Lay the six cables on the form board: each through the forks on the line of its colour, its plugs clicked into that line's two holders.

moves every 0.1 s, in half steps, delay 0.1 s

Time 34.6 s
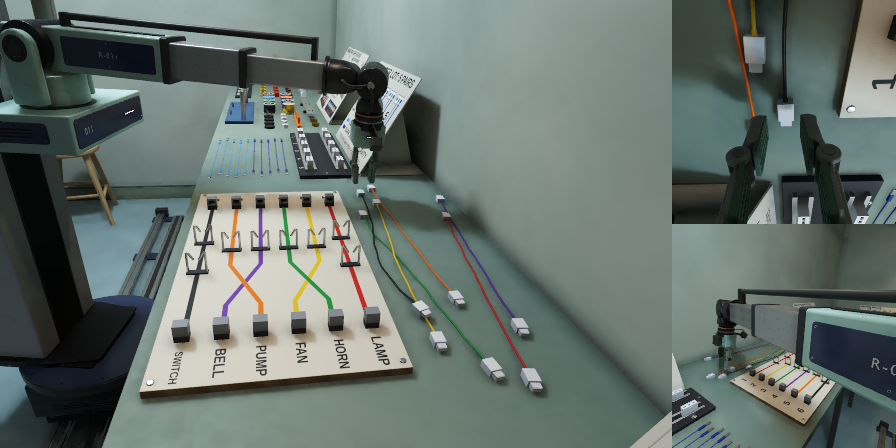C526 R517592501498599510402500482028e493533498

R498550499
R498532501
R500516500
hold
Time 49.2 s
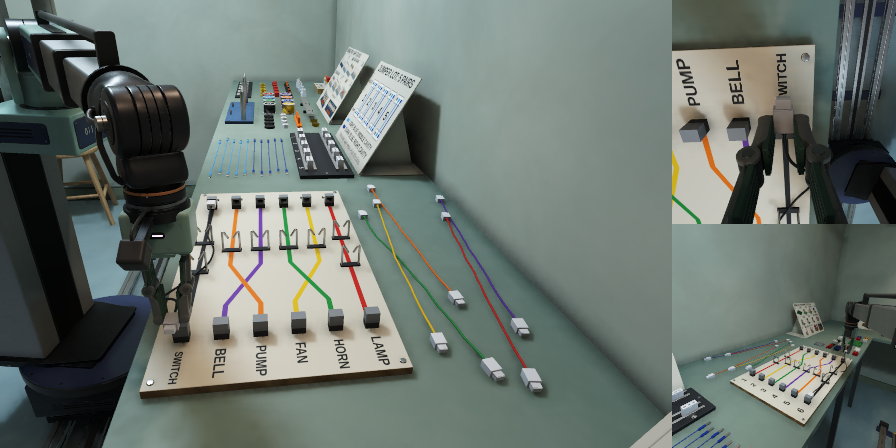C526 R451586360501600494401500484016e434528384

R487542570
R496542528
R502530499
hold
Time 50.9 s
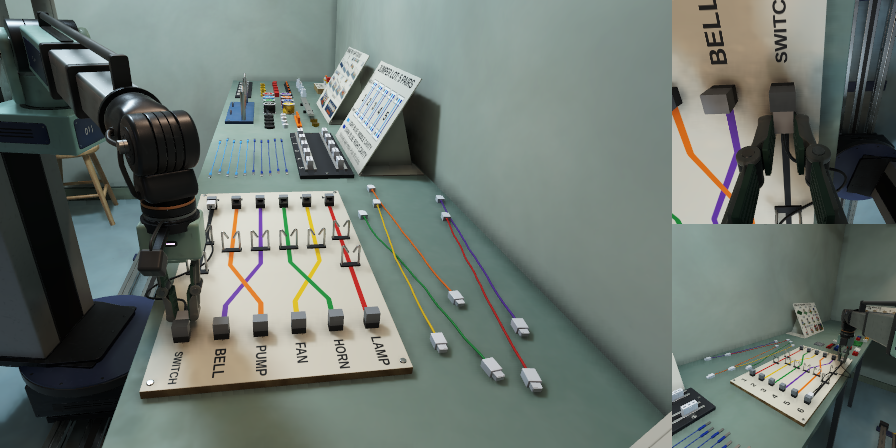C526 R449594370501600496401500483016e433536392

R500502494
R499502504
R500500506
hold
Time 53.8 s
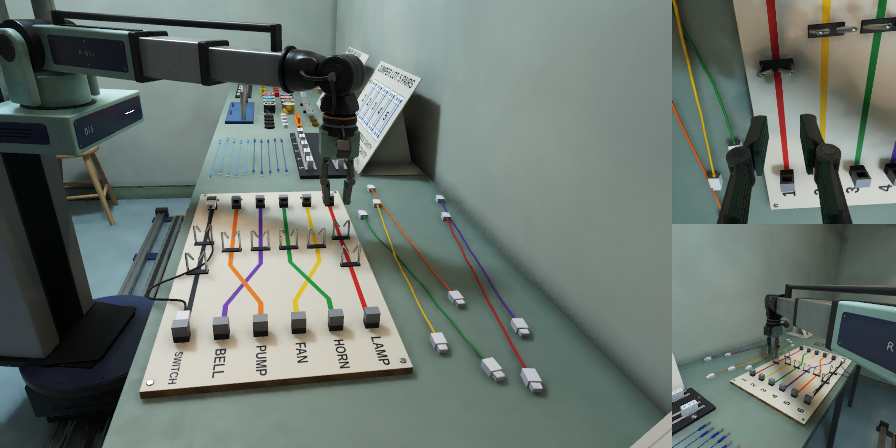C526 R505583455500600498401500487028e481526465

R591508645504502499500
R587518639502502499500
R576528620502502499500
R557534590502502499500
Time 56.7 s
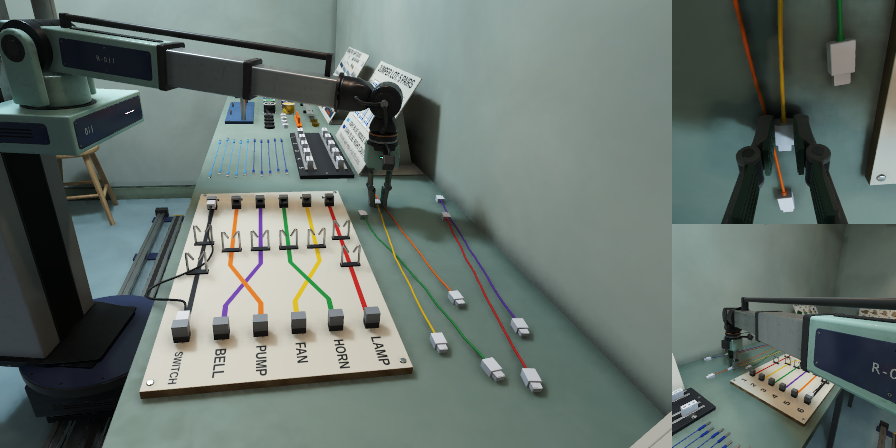C526 R525600486500600500400500490016e500541490

R449430458500496500500
R429436441500496500500
R412458431500494500500
R399480431
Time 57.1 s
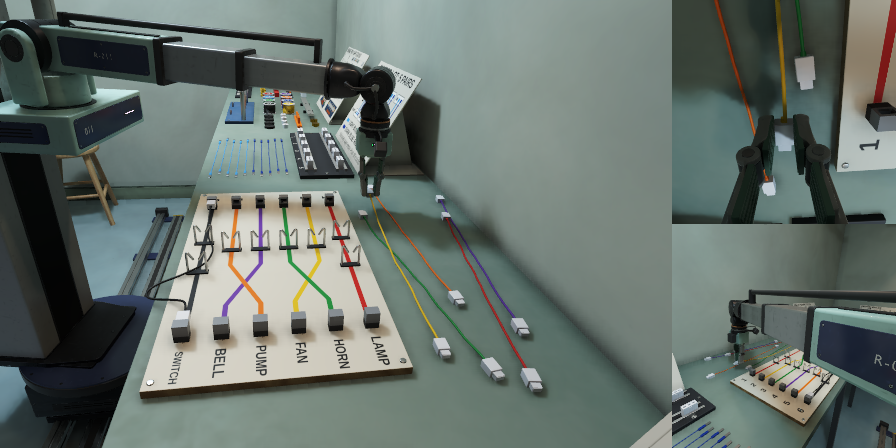C526 R516589479501600500401501488016e490531483

R389494438501494502500
R383502446
R386510457500496500500
R395522467498496501500
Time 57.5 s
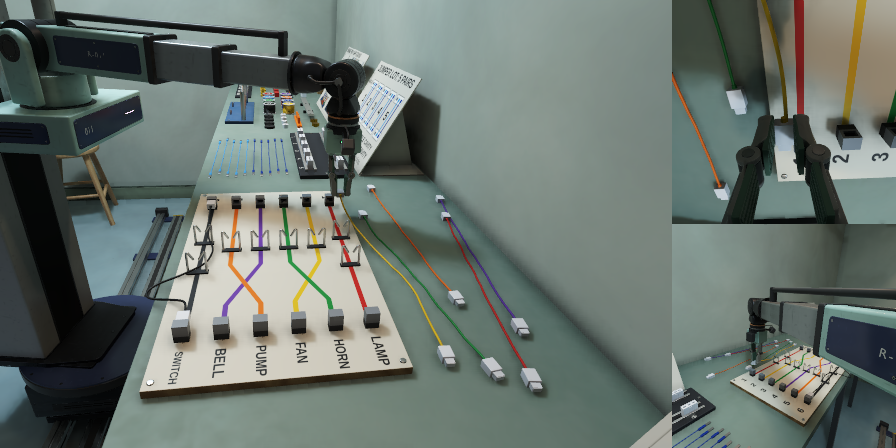C526 R498588469500600501401500485016e471530475

R427532485
R461534501
R488524508
hold
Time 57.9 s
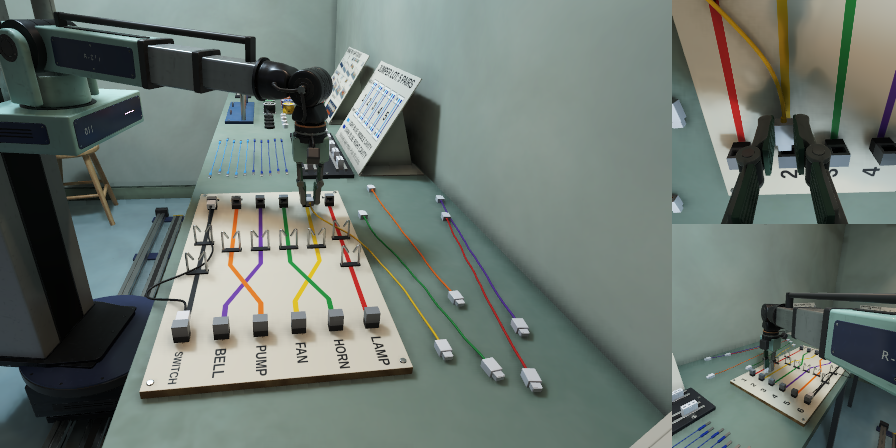C526 R486592466500600500401500484016e462534474

hold
hold
R499502502
R498502507
R497502511
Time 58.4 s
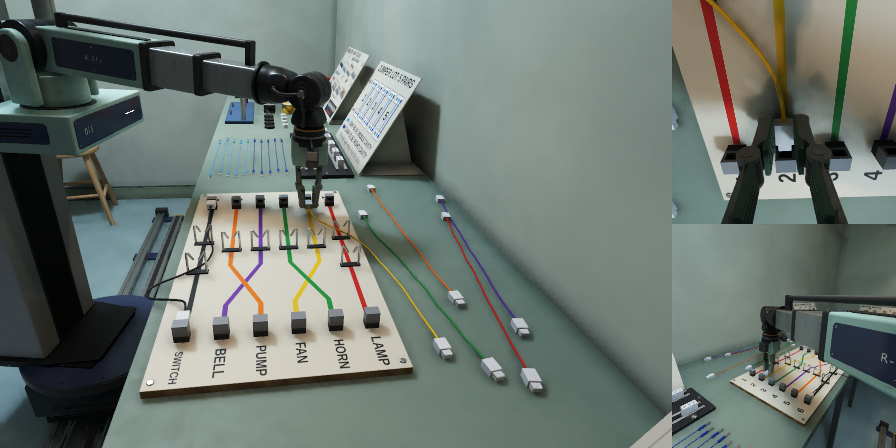C526 R485594467500600500401500484016e462535475

R497500518
R498500521
R496500524
R495502526
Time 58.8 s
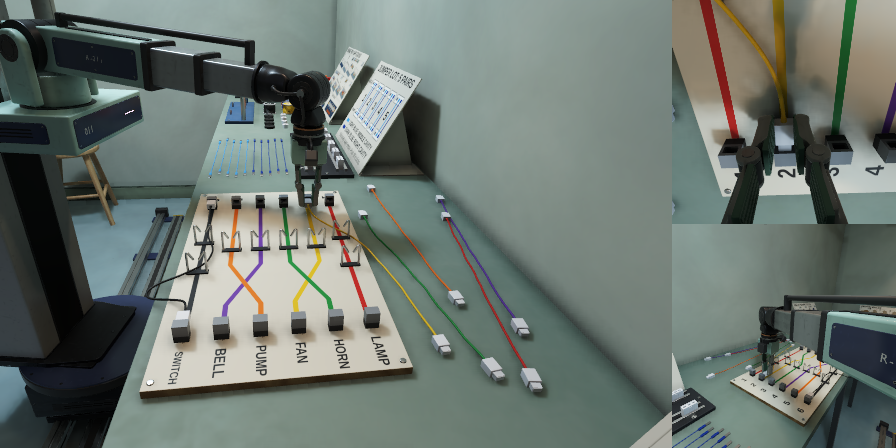C526 R485594469500600499401500484016e461535477

R496502528
R494502524
R497502518
hold
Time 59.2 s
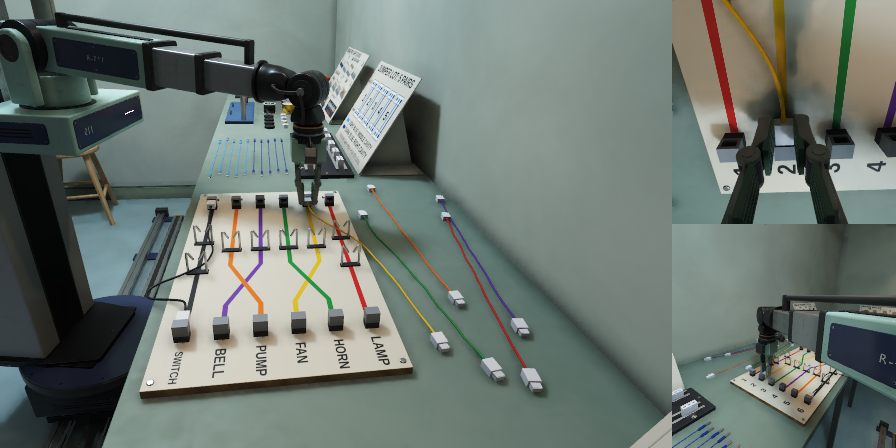C526 R485593471500600498401500484016e461535480

hold
R497502505
R501502496
R500502494
hold
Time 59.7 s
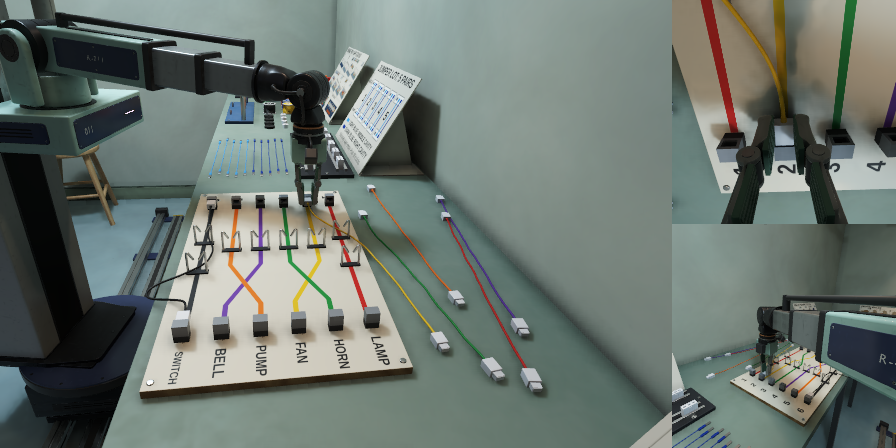C526 R485594471500600499401500483016e461535479

hold
R501502498500500500512
hold
hold
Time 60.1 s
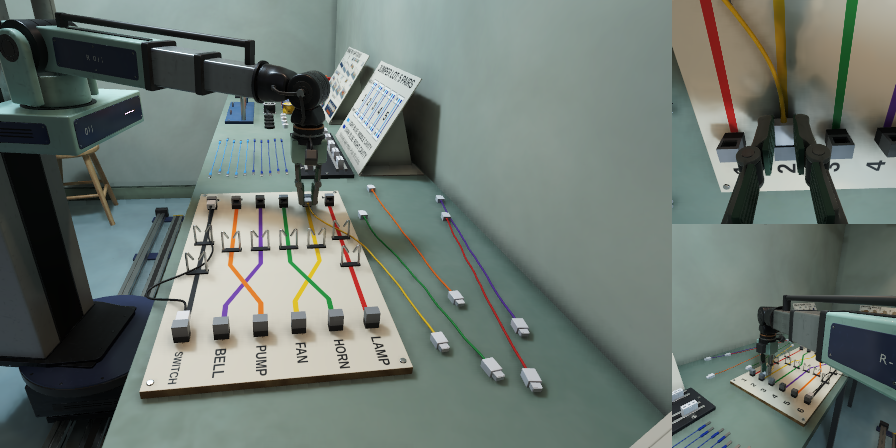C526 R485594471500600500401500483016e461535478

R500500500
R500494500
R503466495
R511440480500498500500
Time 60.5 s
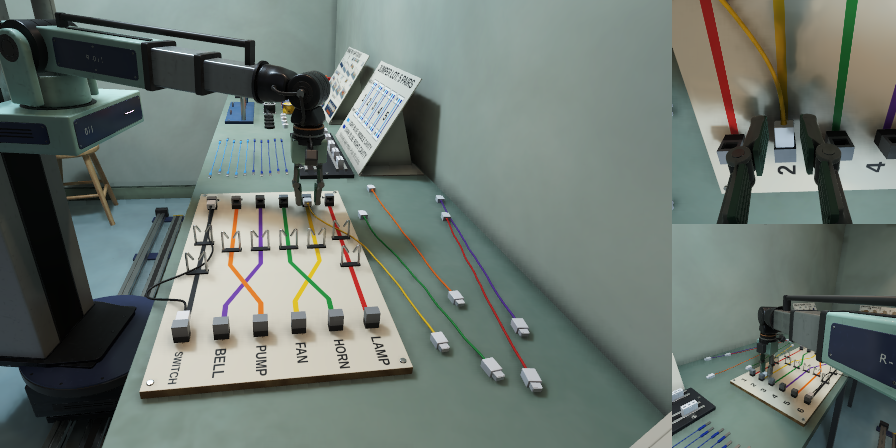C526 R485592470500600500401500484028e461534478

R532436443
R554454404500496500500
R570478372
R577492360500496500500
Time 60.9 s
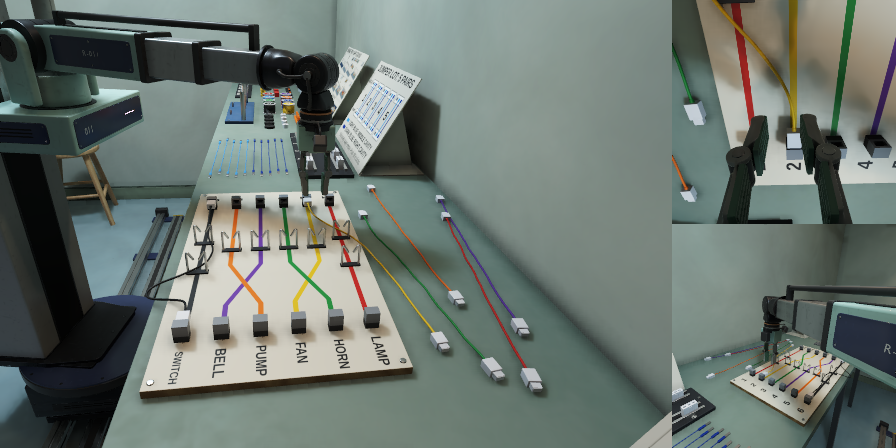C526 R491584460500600500402500482028e465527471

R578498357500496500500
R578500357500496500500
R578500357500496500500
R576500358
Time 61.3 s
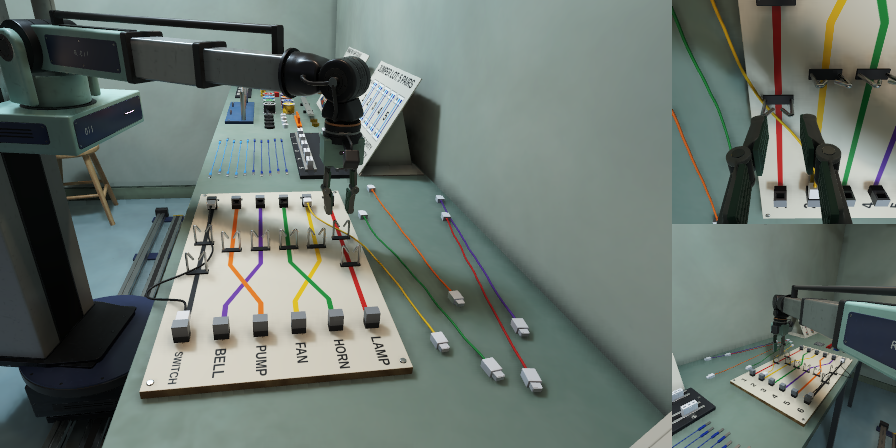C526 R503583436500600501402500480028e479526449

R578500357499496498500
R578500357498496499500
R578500357498496499500
R577500360498496501500
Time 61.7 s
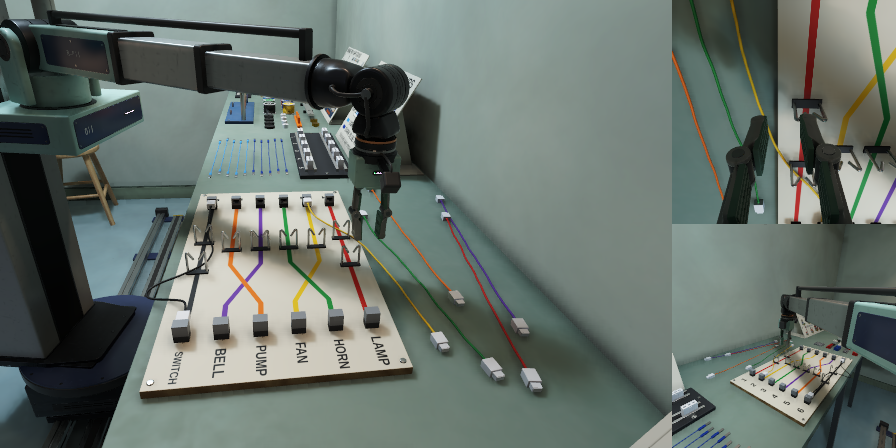C526 R518583408500600500403500477028e496526421

R576502358500496500500
R577506360500496500500
R574518365
R569530376499496498500
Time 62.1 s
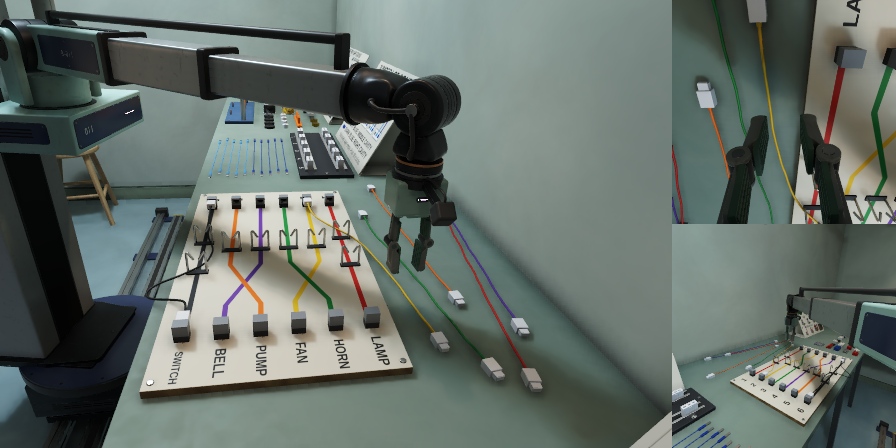C526 R529584387500600501403500475028e506527403

R553538402
R537534433
R519522465
R508512485498500501500
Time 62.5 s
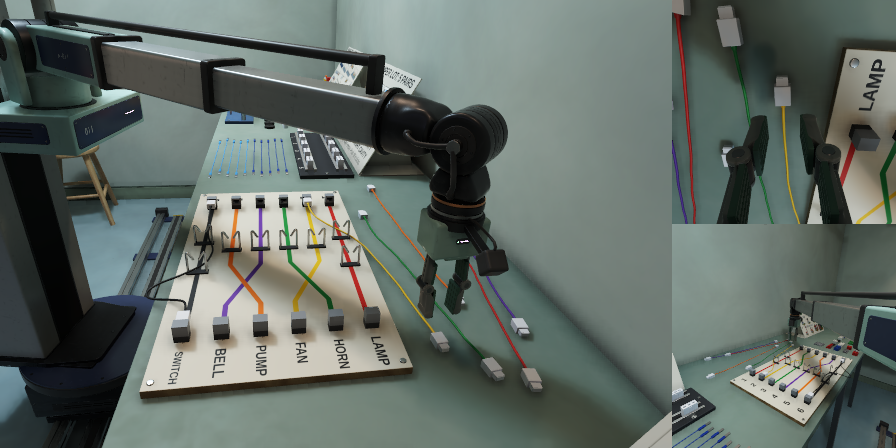C526 R538590371500600501403500474028e517532385

R501504496
hold
hold
R501524502
R501548502500502500500
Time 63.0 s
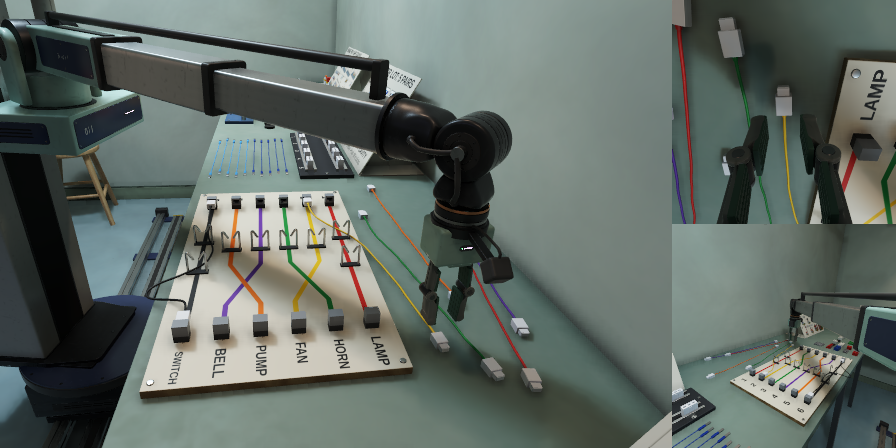C526 R538590370500600500403500474028e517533385

R501560502
R500552500
R500530500
hold
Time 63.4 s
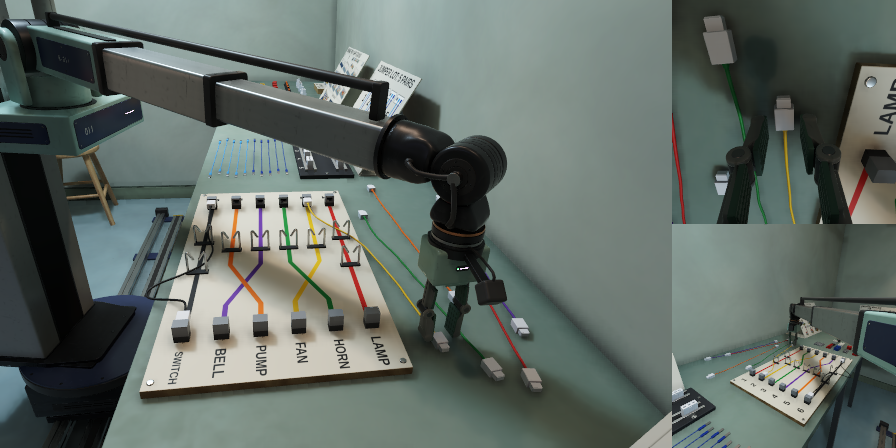C526 R538598370500600500403500475028e518540385

hold
hold
R500500500500500500472
hold
hold
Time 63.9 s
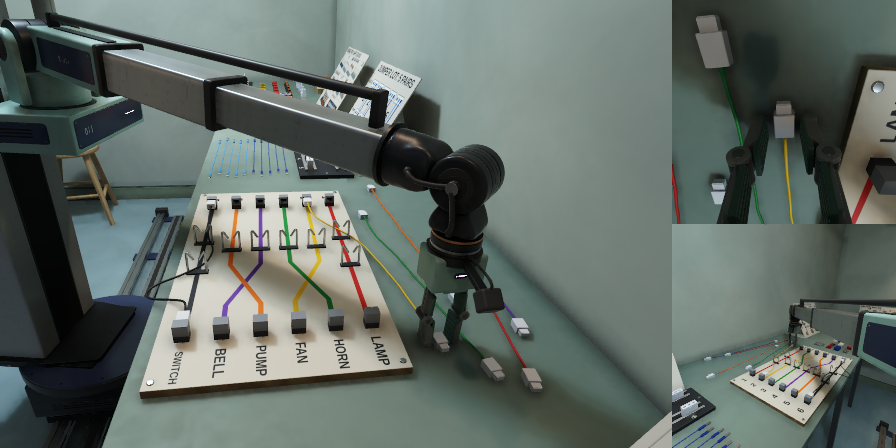C526 R538600370500600500403500475028e518542385

hold
hold
hold
R499466502500502500500
R497430505
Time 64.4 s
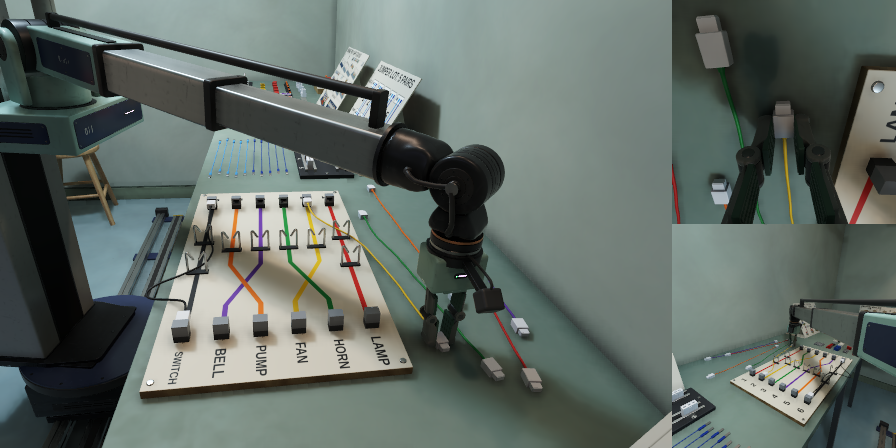C526 R538600370500600500403500475016e518542385

R494390508500504500500
R493372510
R489364513500504500500
R488362516500504500500
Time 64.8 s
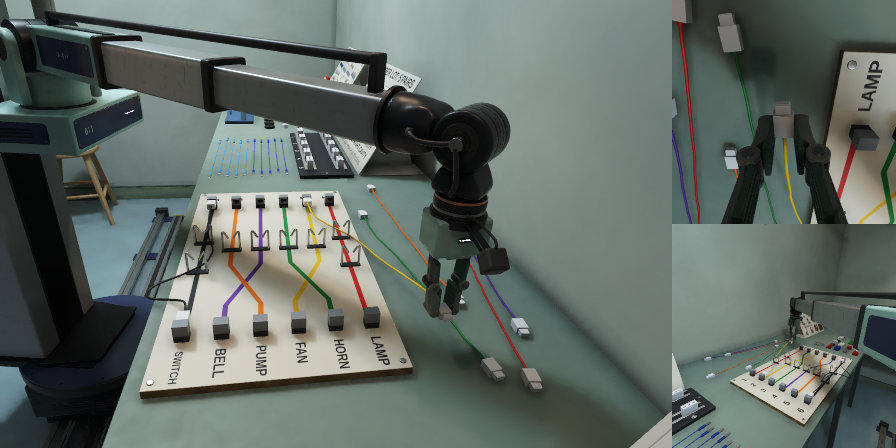C526 R537586371500600500403500476016e517528386

R485362519500504500500
R480368516500504500500
R454390500500504500500
R426422480500506500500
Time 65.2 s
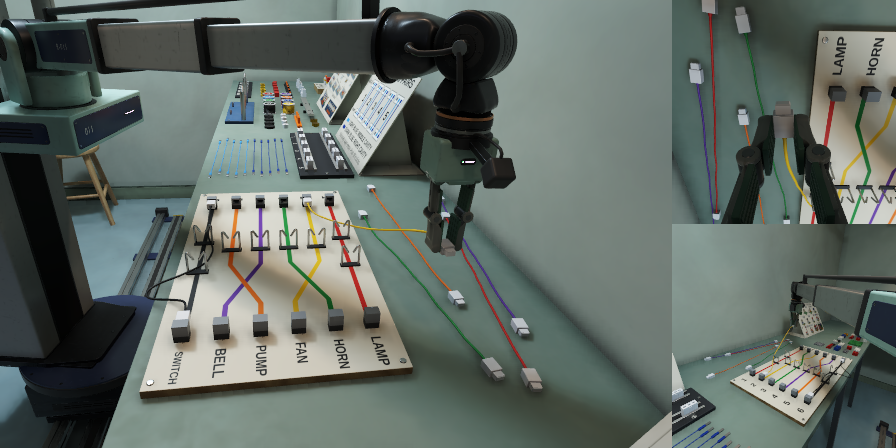C526 R535562374500600500402500478016e514507389

R395458461
R383486452502506499500
R379518449
R391546446501504502500
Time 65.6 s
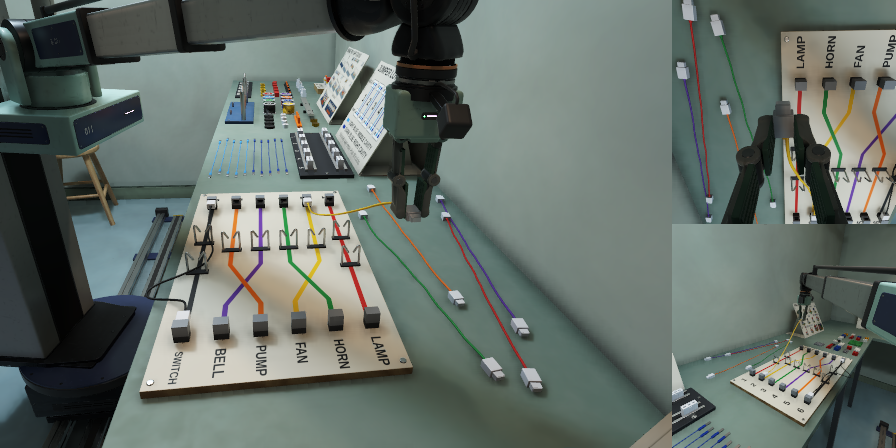C526 R520552370501600500402501481016e500498385

R421580448
R455606452
R483626461
R495632474
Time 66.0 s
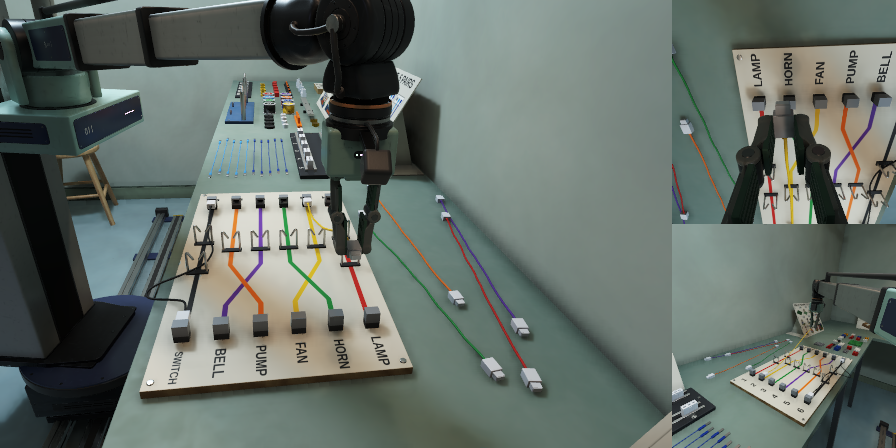C526 R504566360500600500401500483016e486513376

R481612507
R461584544
R437554580
R426534600
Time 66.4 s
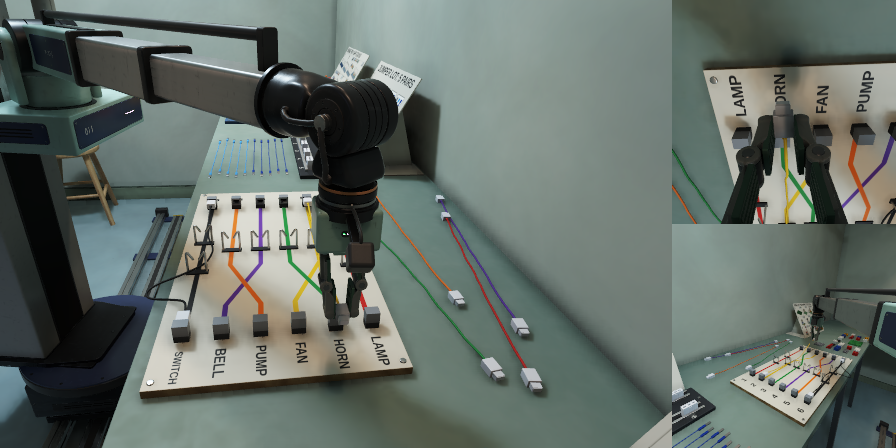C526 R502583361500600500401500483016e483526377

R425530602
R433534592
R456540558
R479542521
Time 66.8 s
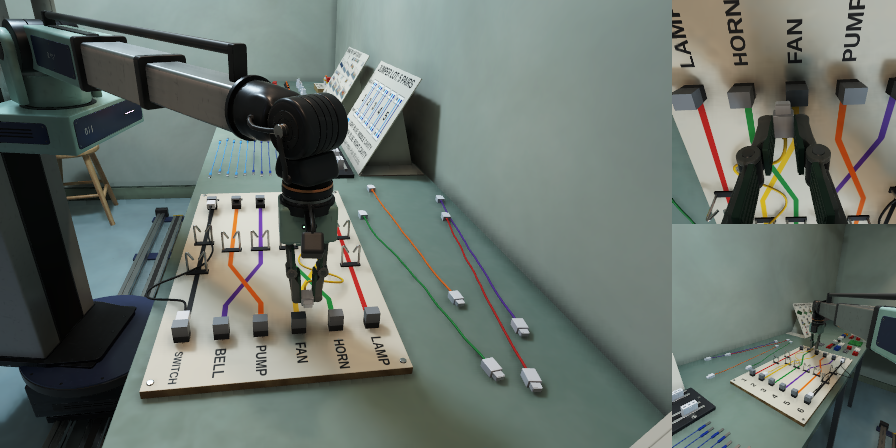C526 R490589377500600500401500483016e471531394

R496530499
hold
R501504498
hold
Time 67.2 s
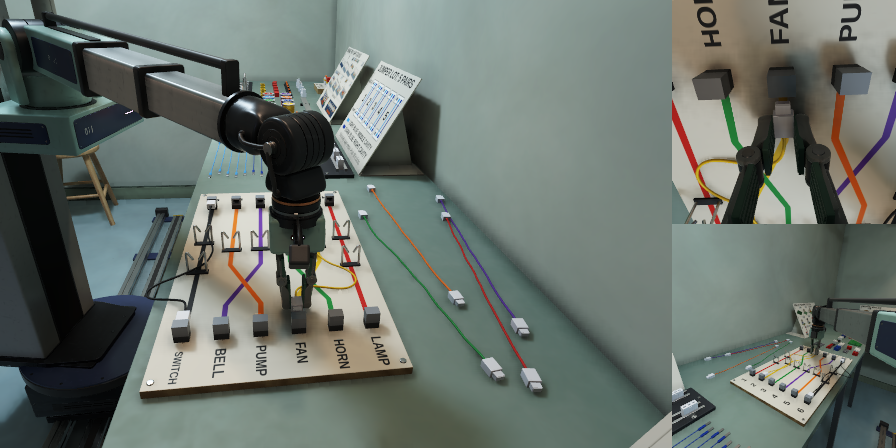C526 R487594380500600500401500483016e469536396

hold
R501500498
R500500494
R502500487
R503500482
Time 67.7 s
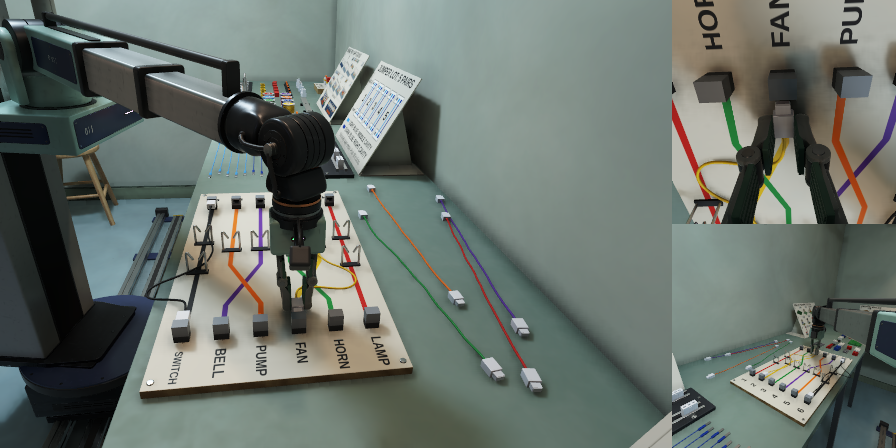C526 R487595379500600500401500483016e469536396

R505500480
R504500478
R505500474
R506500469
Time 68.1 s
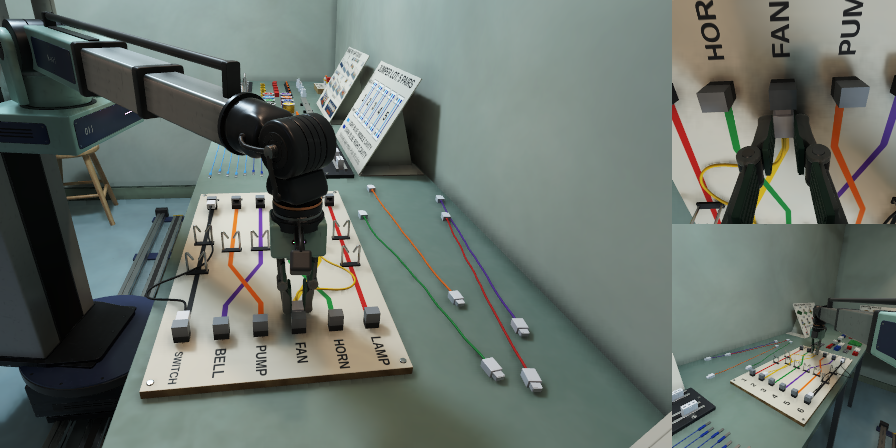C526 R488594377499600501401499483016e470536393

R506500471
hold
hold
R503502495
R499502504
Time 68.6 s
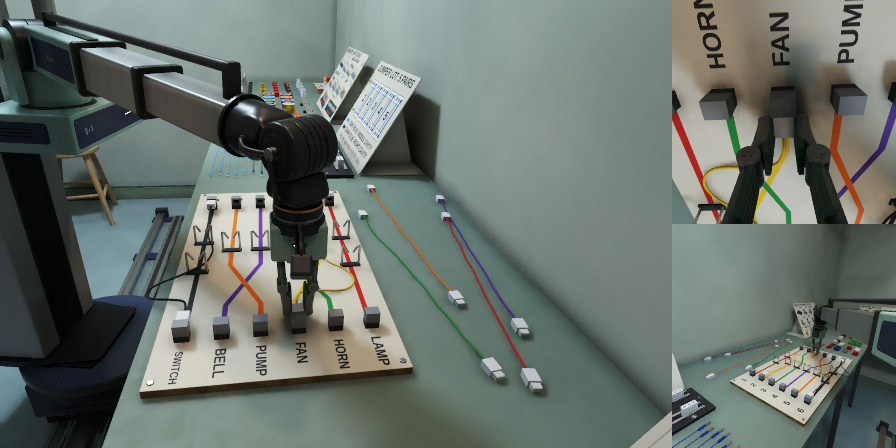C526 R488594376499600502401499483016e470536391

R500502506
hold
hold
R499500502500500500512
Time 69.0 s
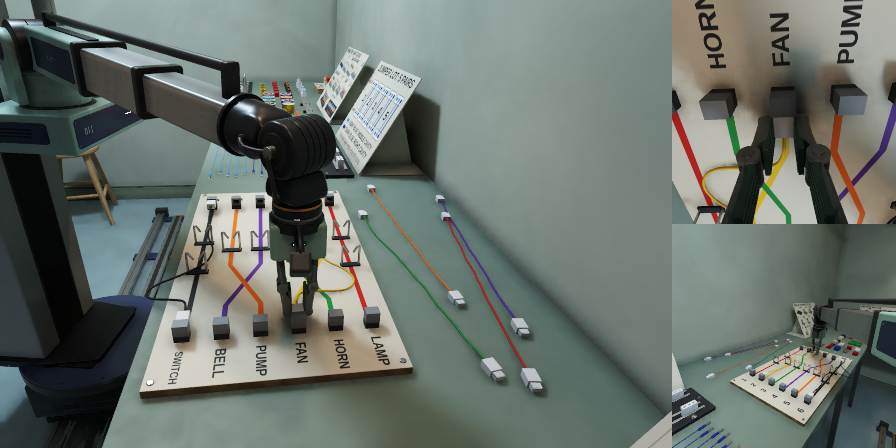C526 R488594376500600500401500483016e469536393

hold
hold
hold
R502480506
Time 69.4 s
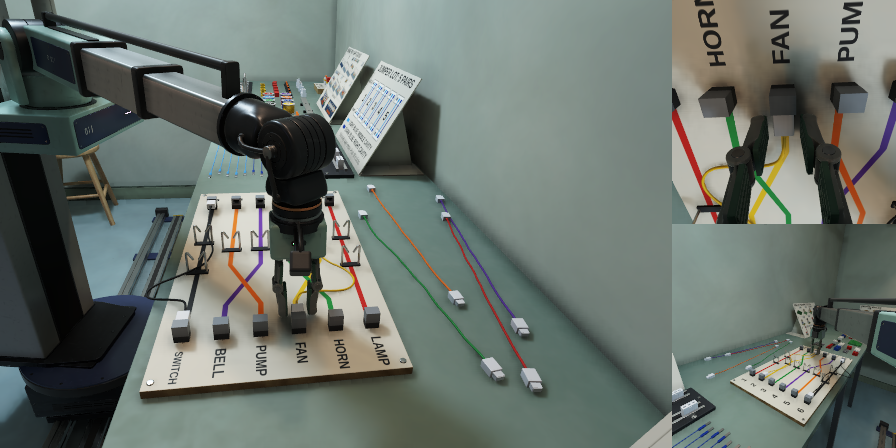C526 R488594376500600500401500483028e469536393

R501446512
R511428545
R522438593
R535466638500498500500
